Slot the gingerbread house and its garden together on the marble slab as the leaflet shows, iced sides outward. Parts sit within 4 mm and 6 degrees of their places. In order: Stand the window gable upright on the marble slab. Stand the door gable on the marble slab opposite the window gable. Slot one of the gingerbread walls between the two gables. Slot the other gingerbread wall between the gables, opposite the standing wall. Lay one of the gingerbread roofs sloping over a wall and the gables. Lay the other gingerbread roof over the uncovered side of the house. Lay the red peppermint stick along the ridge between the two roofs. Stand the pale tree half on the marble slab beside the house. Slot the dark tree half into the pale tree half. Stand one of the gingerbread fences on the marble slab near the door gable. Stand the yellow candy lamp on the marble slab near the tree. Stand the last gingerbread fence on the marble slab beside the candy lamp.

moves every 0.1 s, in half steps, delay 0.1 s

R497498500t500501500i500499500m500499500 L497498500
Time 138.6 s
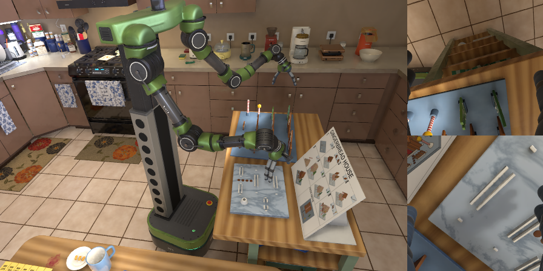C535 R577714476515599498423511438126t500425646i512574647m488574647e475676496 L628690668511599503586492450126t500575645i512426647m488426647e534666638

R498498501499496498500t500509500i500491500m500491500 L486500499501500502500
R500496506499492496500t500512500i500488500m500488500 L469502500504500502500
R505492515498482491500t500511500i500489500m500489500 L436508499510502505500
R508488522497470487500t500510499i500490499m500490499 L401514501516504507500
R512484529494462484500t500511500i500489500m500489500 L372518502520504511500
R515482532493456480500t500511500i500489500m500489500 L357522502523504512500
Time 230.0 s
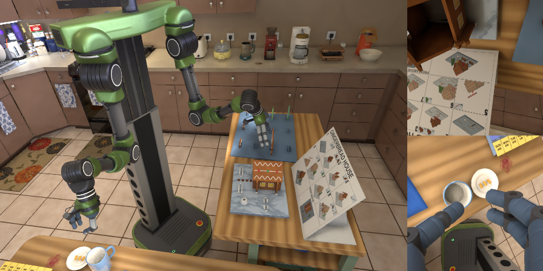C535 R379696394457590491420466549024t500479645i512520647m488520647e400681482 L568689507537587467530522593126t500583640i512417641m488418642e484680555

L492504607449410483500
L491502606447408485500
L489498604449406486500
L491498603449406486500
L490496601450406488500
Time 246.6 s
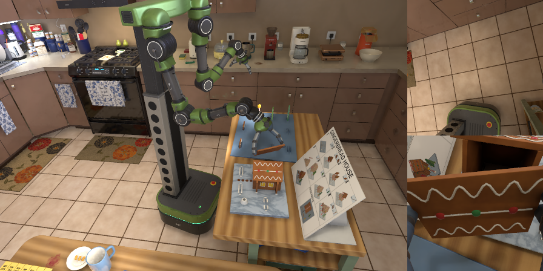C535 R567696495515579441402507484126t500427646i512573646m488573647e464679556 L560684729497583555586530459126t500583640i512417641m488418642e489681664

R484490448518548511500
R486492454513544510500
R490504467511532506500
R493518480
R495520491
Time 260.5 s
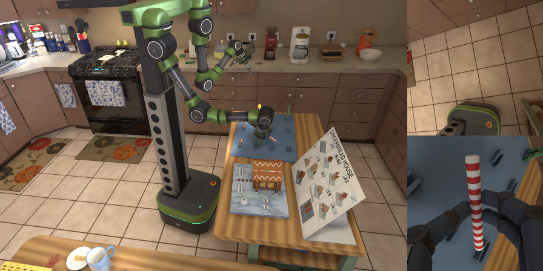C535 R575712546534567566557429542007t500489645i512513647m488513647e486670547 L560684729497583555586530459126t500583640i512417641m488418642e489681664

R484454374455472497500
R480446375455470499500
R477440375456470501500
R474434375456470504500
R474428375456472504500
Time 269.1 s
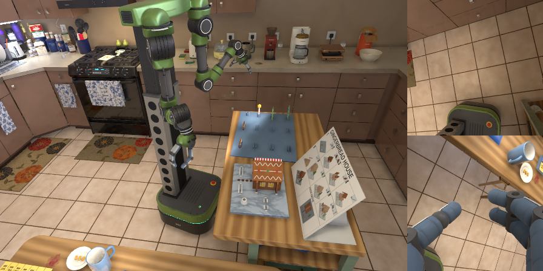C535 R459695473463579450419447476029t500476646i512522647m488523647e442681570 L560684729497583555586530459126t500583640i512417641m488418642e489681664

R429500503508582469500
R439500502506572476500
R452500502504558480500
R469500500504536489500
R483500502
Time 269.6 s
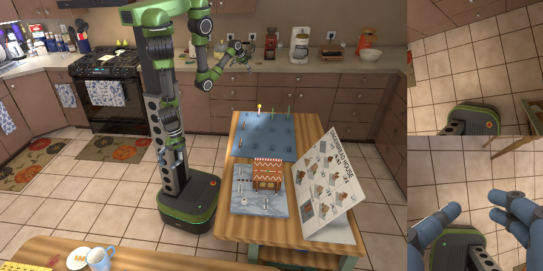C535 R446696474459588475409464520029t500476646i512522647m488523647e444681566 L560684729497583555586530459126t500583640i512417641m488418642e489681664

hold
R497498503500502500500
R498498501
hold
B500499499
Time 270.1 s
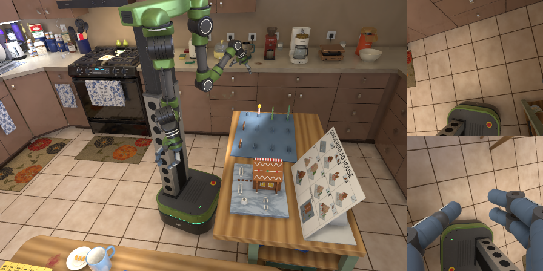C535 R445696474460589480410466527029t500476646i512522647m488523647e444681566 L560684729497583555586530459126t500583640i512417641m488418642e489681664

B503495493
B507489480
B511480464
B515472450
B518465439
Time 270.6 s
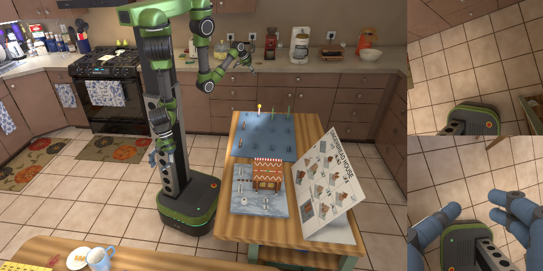C535 R435695470458589482412466533029t500476646i512522647m488523647e441681561 L568685716501584555583530453126t500583640i512417641m488418642e492681657

B521460431
B522457425
B522455422
B521456422
B521458426
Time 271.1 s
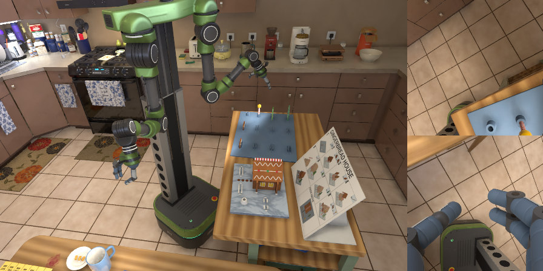C535 R396696453455589494423465554029t500476646i512522647m488523647e426681542 L587684657514583553568530434126t500583640i512417641m488418642e499681623

R495500504 B519463433
B517468442
B513475454
B510483469
B505491485
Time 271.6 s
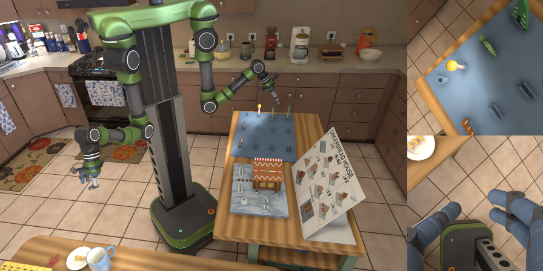C535 R362696449455589503436465569029t500476646i512522647m488523647e409681529 L591684609526583549553531421126t500583640i512417641m488418642e498681591

hold
hold
hold
hold
hold
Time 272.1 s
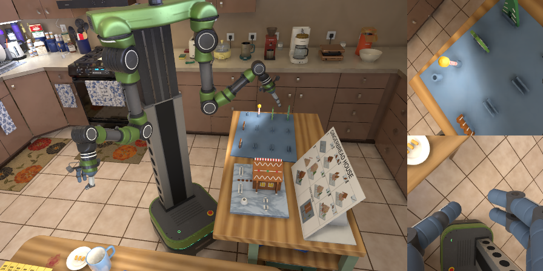C535 R360696450455589503437466570029t500476646i512522647m488523647e407681528 L591684607526584548552530420126t500583640i512417641m488418642e497681587

hold
hold
hold
hold
L502506506499496498500t500496503i500506504m500505504
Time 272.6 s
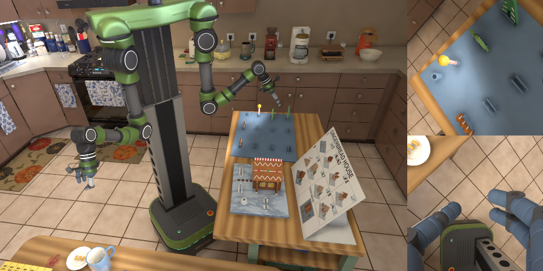C535 R360696449455589504437465570029t500476646i512522647m488523647e407681527 L591684606526583549552530420126t500583640i512417641m488418642e497681587

L504514507497488497500t500490505i500512505m500511505
L509526511498478494500t500490505i500513505m500512505
L514536517496468493500t500489502i500512502m500513502
L518546521497462490500t500488501i500512501m500513501
L521552524495458488500t500488500i500512500m500511500
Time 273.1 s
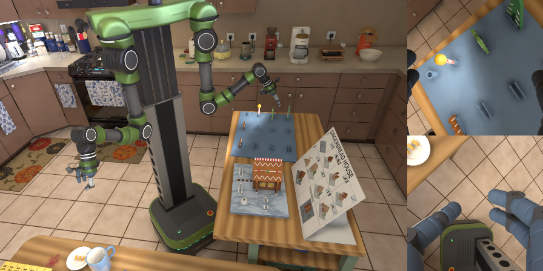C535 R360696449455589504437465570029t500476646i512522647m488523647e407681527 L593688607523584550562528426122t500571645i512432647m488432647e496681587

L521556524494456487500t500488500i500512500m500511500
L521556524495456485500t500488500i500511500m500511500
L521556524495456485500t500488500i500512500m500511500
L519558526495456485500t500488500i500512500m500511500
L519558526494458484500t500488500i500512500m500511500
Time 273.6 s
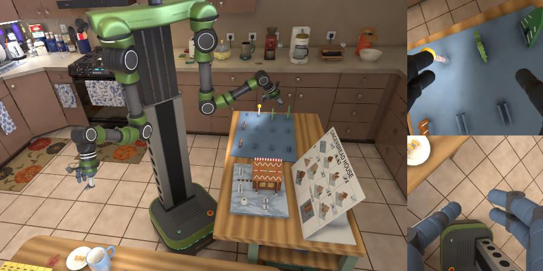C535 R360696449455589504437466570029t500476646i512522647m488523647e407681527 L597699612514584553582519447085t500552646i512450647m488449647e495681587

L521558527494458484500t500488500i500512500m500511500
L521558527494458484500t500488500i500512500m500511500
L518556527495458485500t500488500i500512500m500512500
L514546522497466487500t500488500i500512500m500512500
L512534516498474489500t500488500i500512500m500512500
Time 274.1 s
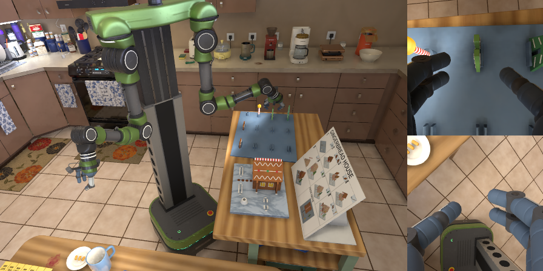C535 R360696449455589504437466570029t500476646i512522647m488523647e407681527 L601710617507585553595509472051t500534646i512467647m488466647e496681587

L506520510t500498499i500502499m500502499
Lt500494499i500505499m500505499
Lt500499500i500501500m500501500
L500500503t500494499i500504499m500505499
Lt500492498i500506499m500507499
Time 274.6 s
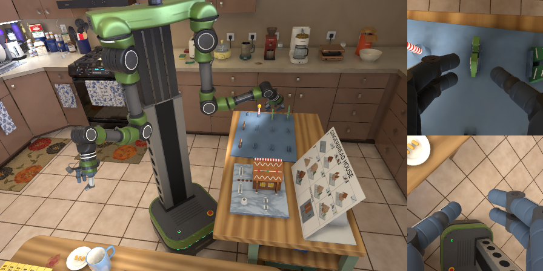C535 R360696449455589504437465570029t500476646i512522647m488523647e407681527 L602713619506585553598505480033t500525645i512476646m488474647e497681587

Lt500500501i500500501m500501500
L500500503t500498500i500502500m500502500
L501512510t500501501i500499501m500500501
L500526518501498502500t500501500
L502540527
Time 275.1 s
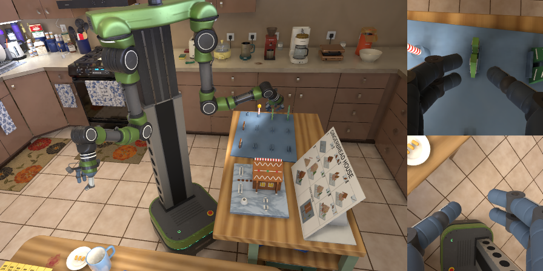C535 R360696449455589504437465570029t500476646i512522647m488523647e407681527 L602714619506585553598505480027t500522645i512478646m488478646e497681587

L503548531
L503546531
L502540527
L500526518
hold
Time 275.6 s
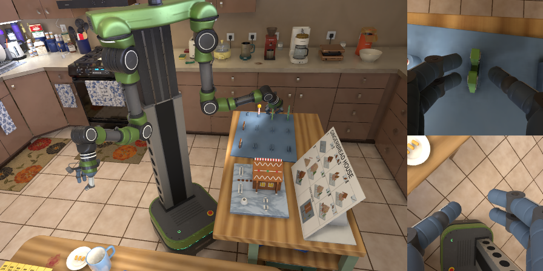C535 R360696449455589504437465570029t500476646i512522647m488523647e407681527 L603722624505584553598506481028t500523645i512478647m488478647e497681587

hold
L498502501t500497501i500504500m500504500
Lt500496501i500505500m500505500
Lt500496500i500505500m500505500
Lt500494500i500505500m500505500
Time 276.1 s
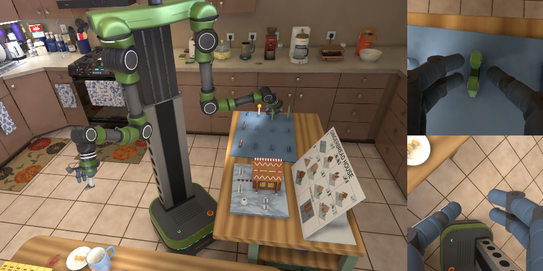C535 R360696449455589504437465570029t500476646i512522647m488523647e407681527 L603724625505584553598506481022t500520646i512481647m488481647e497681587

Lt500494500i500505500m500505500
Lt500495500i500505500m500505500
Lt500494500i500505500m500505500
Lt500494500i500505500m500505500
Lt500495500i500505500m500506500
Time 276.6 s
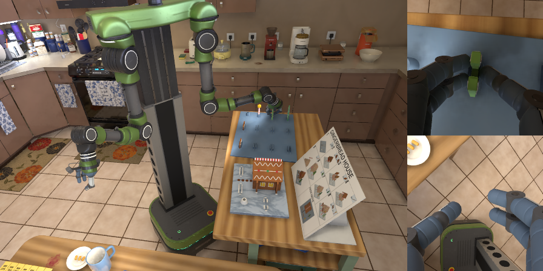C535 R360696449455589504437465570029t500476646i512522647m488523647e407681527 L603724625505584553598506481007t500512646i512488647m488488647e497681587

Lt500499500i500505500m500506500
Lt500497499i500502499m500502499
Lt500493497i500504498m500504498
Lt500489495i500505497m500505497
Li500506497m500506497
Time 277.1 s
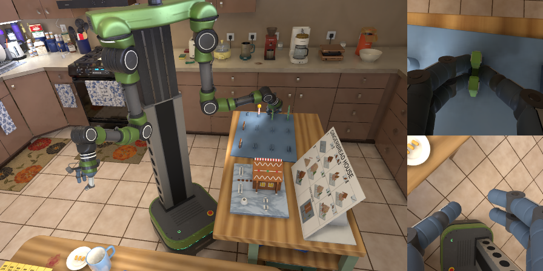C535 R360696449455589504437465570029t500476646i512522647m488523647e407681527 L603724625505584553598506481003t500510646i512490647m488490647e497681587

Li500507497m500508497
hold
Lm500508497
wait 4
L497500500
hold
hold
L498484501
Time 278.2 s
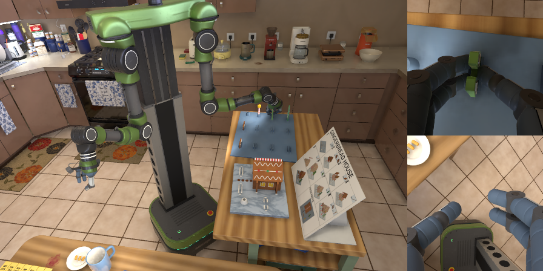C535 R360696449455589504437465570029t500476646i512522647m488523647e407681527 L603724625505584553598506481002t500509645i512490647m488490647e497681587

L497468500
L499452496500502500500
L497442484498508501500
L491440453498522501500
L483440419498538504500
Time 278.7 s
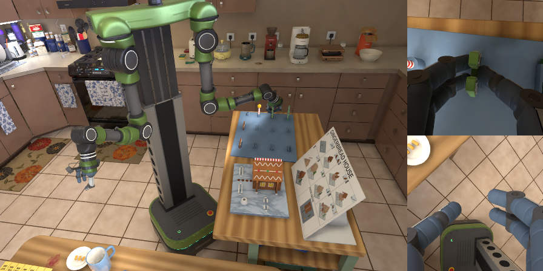C535 R360696449455589504437465570029t500476646i512522647m488523647e407681527 L602718624506584553598506480002t500509645i512490647m488490647e497681587

L477444388498550504500
L474446372498558504500
L473450365497560503500
L472454363497562503500
L472458363497562503500
